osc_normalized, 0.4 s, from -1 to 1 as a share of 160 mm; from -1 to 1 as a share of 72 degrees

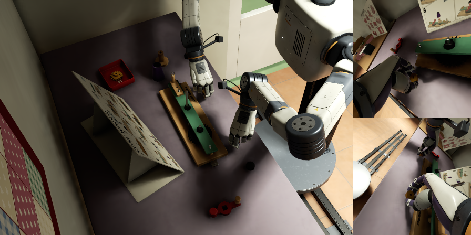R 422 -95 35, 0 0 -100, 9 100 0, 19, tips 15 28 124, 24 63 126, 6 61 125, -10 40 58, -21 40 53. L 422 158 37, 0 0 -100, -71 -70 0, 19, tips 15 -28 124, 24 -63 126, 6 -62 125, -10 -40 58, -21 -40 53. Base. Camera 866 853 1252, -19 -57 -80, -92 39 -6

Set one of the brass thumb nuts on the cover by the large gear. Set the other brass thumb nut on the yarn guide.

[0.018, -0.003, 0.044, 0.000, 0.000, 0.038, 0.92, 0.000, 0.000, 0.000, -0.004, -0.008, 0.001, 0.000, 0.000, 0.000, 0.002, 0.005, -0.006, -0.004, 0.007, -0.006, 0.020, 0.004, 0.044, 0.000, 0.000, 0.031, 0.91, 0.001, -0.007, 0.001, 0.000, 0.000, 0.000, 0.000, 0.000, 0.000, -0.003, -0.005, -0.006, -0.003, -0.006, -0.011, 0.000, 0.000, 0.000]
